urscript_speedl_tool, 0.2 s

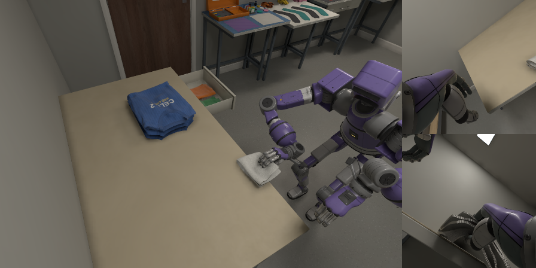R 306 867 616, -82 35 -45, -31 -94 -17, 6, tips 16 41 122, 20 62 125, 4 63 125, -13 58 121. L 445 764 349, 0 100 -1, 88 0 48, 41, tips 15 -19 124, 21 -74 125, 4 -75 125, -13 -75 122. Base. Camera 1697, 1 73 69, 100 -2 0

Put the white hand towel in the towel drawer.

speedl(in_tool([-0.005, 0.087, -0.015, 0.50, 0.00, 0.00]), a=5) # right
rq_move(255) # right
set_thumb([0.000, 0.000, 0.000]) # right
set_index([0.000, 0.000, 0.000]) # right
set_middle([0.000, 0.000, 0.000]) # right
set_ring([0.000, 0.000, 0.000]) # right
speedl(in_tool([0.000, 0.000, 0.000, 0.00, 0.00, 0.00]), a=5) # left
rq_move(146) # left
set_thumb([0.000, 0.000, 0.000]) # left
set_index([0.000, 0.000, 0.000]) # left
set_middle([0.000, 0.000, 0.000]) # left
set_ring([0.000, 0.000, 0.000]) # left
set_base([0.000, 0.000, 0.00])
